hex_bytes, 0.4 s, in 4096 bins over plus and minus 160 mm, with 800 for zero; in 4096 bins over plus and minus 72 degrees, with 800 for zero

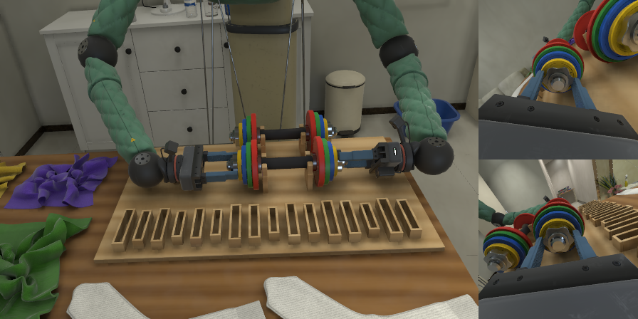R -53 538 821, 100 0 -2, -2 16 -99, 55. L 204 538 816, -100 0 3, 2 74 68, 55. Camera 613, -4 54 84, 100 7 0

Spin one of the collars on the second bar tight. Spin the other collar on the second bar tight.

8008008027FE802A169AF7FB8027FF8087F6A1A9C2
